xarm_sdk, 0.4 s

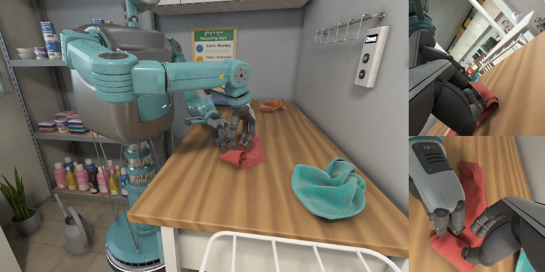R 537 -104 908, -9 -23 -97, 35 90 -24, 30, tips 15 24 125, 21 69 125, 4 69 126. L 489 -97 868, 42 -37 -83, -63 54 -56, 0, tips 21 -44 80, 17 -48 124, 6 -43 75. Base. Camera 707 -697 1163, -41 84 -36, 90 43 -2
right.set_servo_cartesian([536.9, -103.8, 907.5, -165.8, 0.1, 158.8])
right.set_gripper_position(268)
right.move_thumb(14.8, 24.1, 124.7)
right.move_index(21.2, 69.3, 125.3)
right.move_middle(4.1, 69.3, 125.6)
left.set_servo_cartesian([488.8, -96.9, 868.0, -145.9, -0.2, -131.0])
left.set_gripper_position(0)
left.move_thumb(20.9, -44.4, 80.1)
left.move_index(17.2, -47.5, 124.4)
left.move_middle(6.4, -43.3, 74.7)
base.move(0.0, 0.0, 0.0)

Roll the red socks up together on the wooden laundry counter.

right.set_servo_cartesian([531.6, -116.9, 908.1, -181.4, 0.0, 157.9])
right.set_gripper_position(267)
right.move_thumb(15.0, 24.2, 124.7)
right.move_index(21.3, 69.2, 125.3)
left.set_servo_cartesian([488.8, -97.0, 867.9, -145.9, -0.2, -131.0])
left.move_thumb(20.9, -44.5, 80.2)
left.move_index(16.4, -48.3, 124.9)
left.move_middle(6.4, -43.3, 74.8)
base.move(0.1, 0.0, 0.0)
